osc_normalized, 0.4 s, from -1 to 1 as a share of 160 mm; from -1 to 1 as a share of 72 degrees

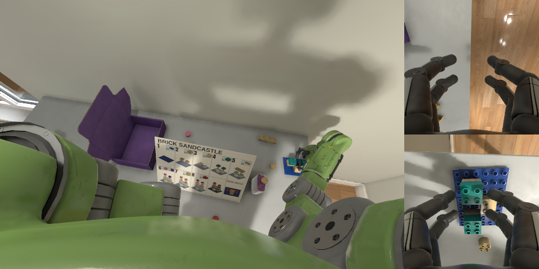R 444 -458 45, 1 -2 -100, -100 -5 -1, 46, tips 18 -31 146, 18 31 147, -18 31 147, -18 -31 147. L 37 505 222, 0 0 -100, -100 0 0, 46, tips 18 31 147, 18 -31 147, -18 -31 147, -18 31 147. Base. Camera 94 11 879, 45 8 -89, 17 -98 0

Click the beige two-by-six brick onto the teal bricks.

[0.012, 0.017, 0.178, 0.001, -0.002, -0.004, 0.26, 0.000, 0.000, 0.000, 0.000, 0.000, 0.000, 0.000, 0.000, 0.000, 0.000, 0.000, 0.000, 0.000, 0.000, 0.000, 0.000, 0.000, 0.000, 0.27, 0.000, 0.000, 0.000, 0.000, 0.000, 0.000, 0.000, 0.000, 0.000, 0.000, 0.000, 0.000, 0.000, 0.000, 0.000]
